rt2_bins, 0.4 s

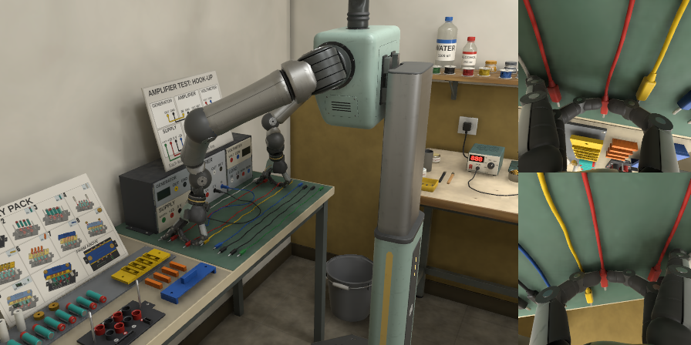R 478 -304 2, 7 -25 -97, 99 -6 9, 6, tips 0 -14 128, 23 94 136, 0 10 130, -23 88 140. L 520 287 2, 10 24 -96, -99 0 -10, 6, tips 0 13 128, 23 -92 138, 0 -11 130, -23 -90 140. Base. Camera -407 1434 815, 46 -81 -36, -88 -48 -3

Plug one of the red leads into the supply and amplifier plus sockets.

0 128 128 131 128 128 128 255 128 131 126 128 128 128 128 123 125 128 126 129 127 128 130 129 129 126 255 128 125 126 128 128 128 128 133 125 128 128 128 128 128 128
